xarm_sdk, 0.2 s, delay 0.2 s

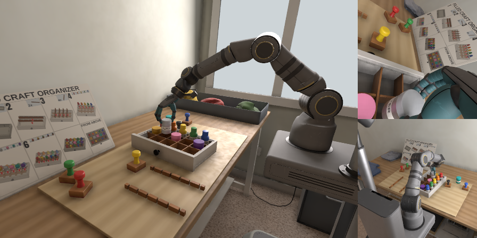R 597 140 126, 0 0 -100, 65 76 0, 36, tips 13 14 104, 18 63 105, 3 62 105. Base. Camera 123 840 421, 48 -82 -32, -86 -52 4
arm.set_servo_cartesian([596.9, 140.0, 125.6, -179.9, -0.1, 139.7])
arm.set_gripper_position(383)
arm.move_thumb(12.5, 13.5, 104.4)
arm.move_index(18.2, 62.9, 105.2)
arm.move_middle(3.3, 61.9, 105.4)
base.move(0.0, 0.0, 0.0)

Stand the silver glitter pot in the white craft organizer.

arm.set_servo_cartesian([597.2, 140.3, 115.9, -179.9, 0.7, 139.7])
arm.set_gripper_position(229)
arm.move_thumb(15.5, 33.5, 100.3)
arm.move_index(17.4, 49.2, 102.2)
arm.move_middle(4.1, 55.4, 103.0)
